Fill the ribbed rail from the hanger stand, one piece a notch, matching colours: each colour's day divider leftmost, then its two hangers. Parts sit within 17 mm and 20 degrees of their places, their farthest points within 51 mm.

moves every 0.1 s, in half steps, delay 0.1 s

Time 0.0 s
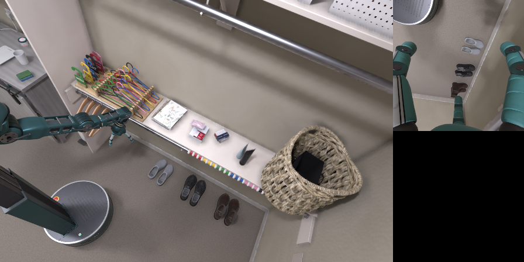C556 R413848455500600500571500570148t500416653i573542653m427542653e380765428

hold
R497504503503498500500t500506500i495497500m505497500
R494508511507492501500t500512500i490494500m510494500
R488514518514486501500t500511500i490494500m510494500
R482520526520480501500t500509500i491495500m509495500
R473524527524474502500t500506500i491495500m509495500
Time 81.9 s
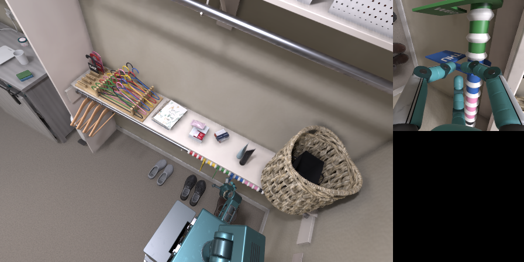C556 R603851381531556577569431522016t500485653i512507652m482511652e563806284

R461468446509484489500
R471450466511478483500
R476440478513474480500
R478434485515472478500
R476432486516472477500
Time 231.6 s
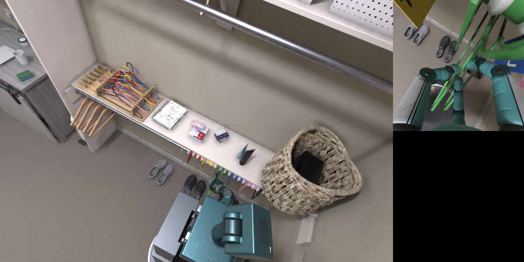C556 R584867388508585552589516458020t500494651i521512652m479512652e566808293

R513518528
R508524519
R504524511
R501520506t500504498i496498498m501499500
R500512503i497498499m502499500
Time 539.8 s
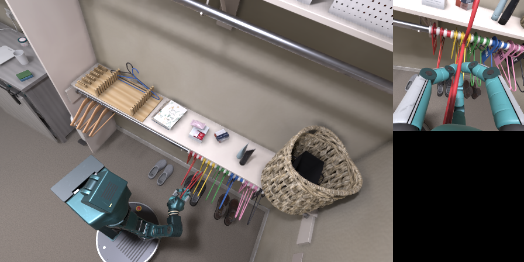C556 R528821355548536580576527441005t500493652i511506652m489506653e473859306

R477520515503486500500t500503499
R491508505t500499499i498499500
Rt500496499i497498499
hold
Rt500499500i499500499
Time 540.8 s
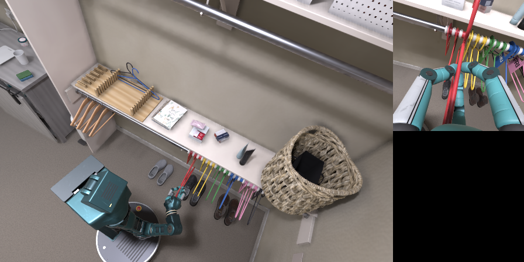C556 R521828360537533587584528453004t500494652i511506653m489506653e468861307

Rt500500499i500500499
Rt500499498
R502502501t500497498i499499499
R503514505t500497499i498499500
R507532513502500501500
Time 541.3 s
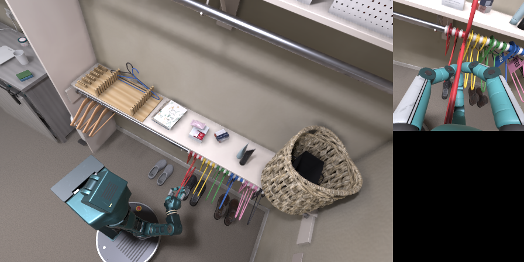C556 R521828360537533587584528453005t500493650i511506652m489506653e468861307

R512552523503500503500t500500502i500500501
R518568532505500504500t500506500
R523576539506500502500t500507499
R523574544506500499500t500507499
R527570550507500498500
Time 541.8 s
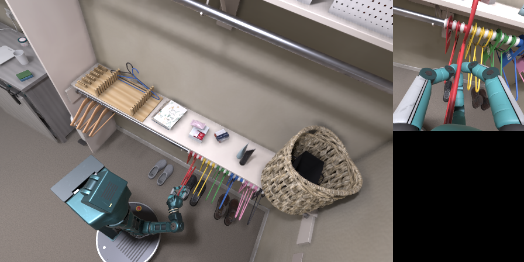C556 R525842367537531588584531455004t500494651i511506653m489506653e461862310

R529564554511500496500t500502500i499500499
R532560556512502494500t500499500
R534552560511502493500t500496500i498499498
R535544564511500493500t500497498i497498498
R537536566511500493500
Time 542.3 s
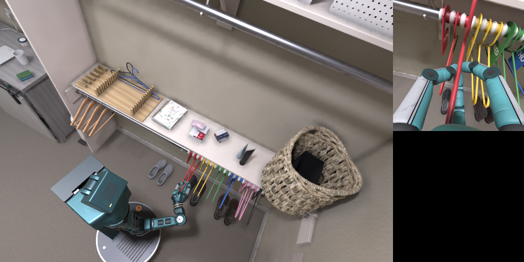C556 R532858381538521590585532457004t500494652i511506652m489506653e461862313

R538530564508500493500t500501499i500500501
R537526563508500493500t500502501
R534518560t500504501
R532510556503500497500t500505500i501501502
R530504549
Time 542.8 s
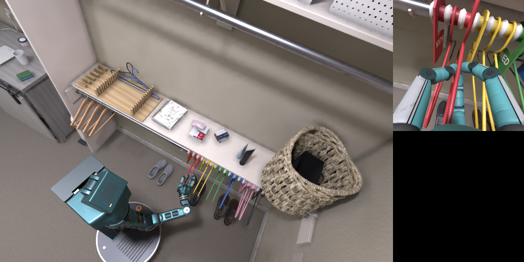C556 R542866398538512592586531460004t500494652i510506653m489506653e472859319

R526506544t500502499
R521512538t500499499i499499499
R517520529t500496499i500500499
R511524519t500497498i501501499
R507526511t500499500i499500499
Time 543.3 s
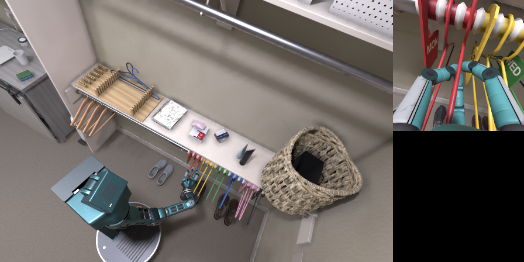C556 R548869409538512592587530460005t500494651i511506654m489506653e481854325

R503524503t500501501i499499499
R500520500t500503501
Rt500504501i498499499
R500504500t500504500i497498498
Rt500503499i496498498
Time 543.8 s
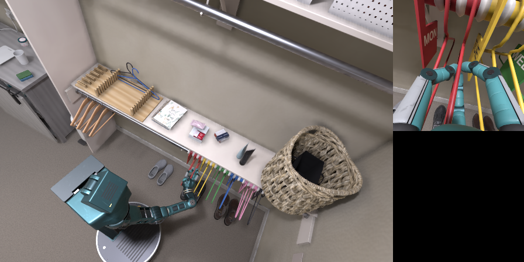C556 R549874410538512592587530460005t500494652i511507653m489506653e484853326

Rt500501498
Rt500496499i504502500m496502500
Rt500496499
Rt500496499i504502500m496502500
Rt500494500i504502500m496502500
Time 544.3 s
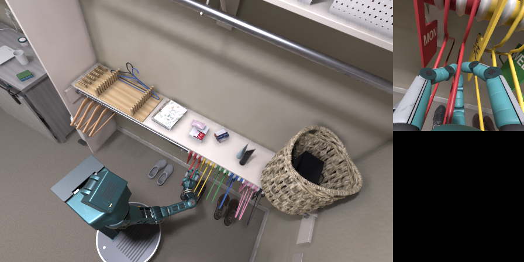C556 R549874410538512592587530460008t500492652i512507652m487508653e484852326

Rt500492502i504502499m496502499
Rt500493502i505503500m496502499
Rt500495501i505503500m495503500
Rt500497500i506504501m494503501
Rt500498500m495503501
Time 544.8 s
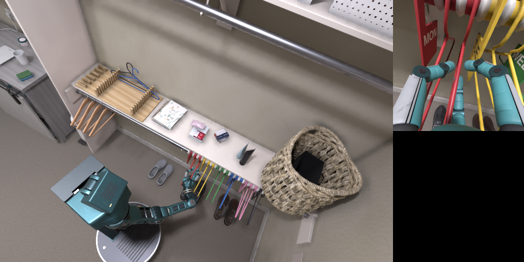C556 R549874410538512592587530460023t500483653i518511652m481511652e484852326

Rt500498500
Ri502501500
hold
hold
hold
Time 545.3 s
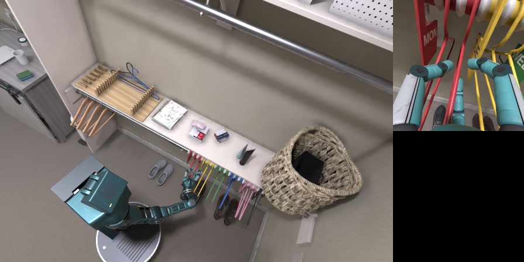C556 R549874410538512592587530460032t500481653i523513652m477513653e484853326

R493498484
R485496467
R478494451
R472486439
R463476424
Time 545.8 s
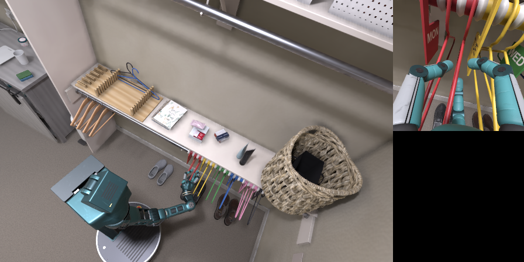C556 R546873405538512592587530460033t500480653i524514652m477514653e479855323

R458466415
R470454419495504503500
R490442433487508510500
R512430450479512517500
R523422459475514521500
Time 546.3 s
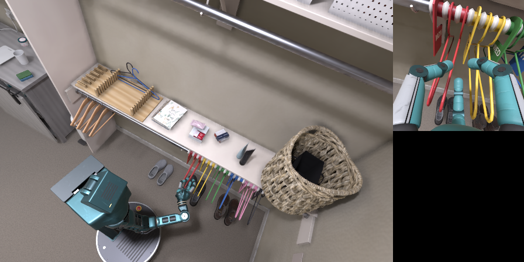C556 R539864385541517590584530456033t500480653i524514652m477514653e466861314

R524414463474518523500
R517412463476520524500
R506406464478522524500
R498404468480522525500
R492404478483522525500
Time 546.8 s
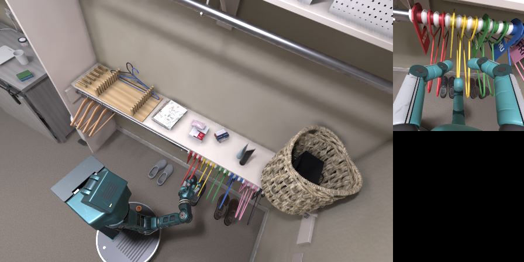C556 R544843374548545576569534436033t500480653i524514652m477514653e473859313

R492410488484522523500
R491430498489518520500
R492452501494512513500
R494476501
R497492500
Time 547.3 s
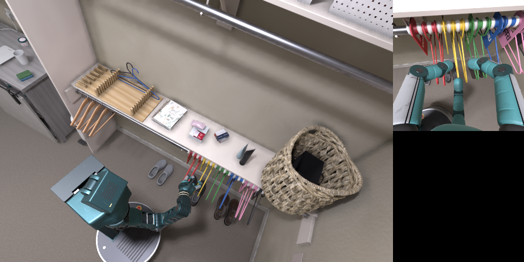C556 R542823371550562561551536422033t500480653i524514652m477514653e489851317

hold
hold
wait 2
R500502500
hold
hold
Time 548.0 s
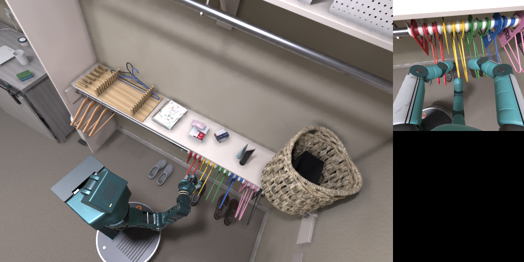C556 R542822371550562561551536422033t500480653i524514652m477514653e490850317

hold
R500494500
R500482500e502482501
R500464500e502464501
R500452500e502454501
R500448500e506452502
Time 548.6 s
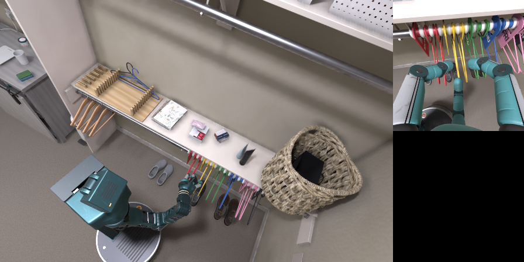C556 R542819371550562561551536422033t500480653i524514652m477514653e491847317

R500450500e504454501
R500460500e497458500
R500476500e488468498
hold
hold
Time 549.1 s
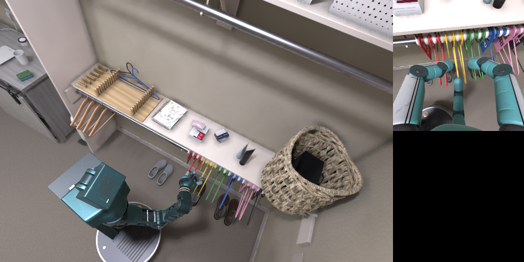C556 R542808371550562561551536422033t500480653i524514652m477514653e490836317

R500500500
hold
hold
B499500500
B495500500
